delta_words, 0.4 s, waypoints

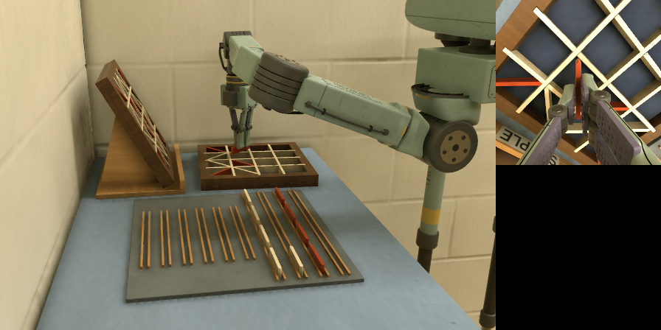R -18 390 1344, 3 100 -2, 79 -4 -62, 5. Base. Camera 1281, 0 32 95, 100 0 0

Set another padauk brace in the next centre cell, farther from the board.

R left 2 down 3 away 1 tipaway 0 close 5 B500500500
